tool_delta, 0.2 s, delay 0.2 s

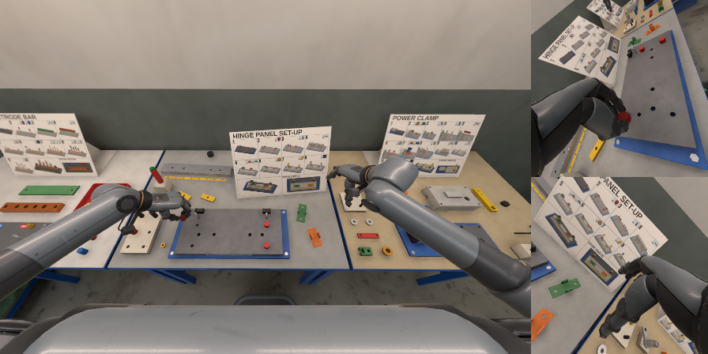R 264 523 356, 1 100 0, -26 1 97, 96, tips 17 -13 122, 29 106 123, 6 107 125, -18 107 121. L -308 596 286, 0 100 0, -84 0 -54, 12, tips 17 -31 123, 25 -64 125, 6 -56 123, -13 -42 57. Base. Head 0 52. Camera 713, 0 79 61, 100 0 0

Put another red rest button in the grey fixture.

R500500500500500500500t500500500i500500500m500500500r500500500 L512471533500500506489t501492498i499507498m500502499r500500500 B500500500
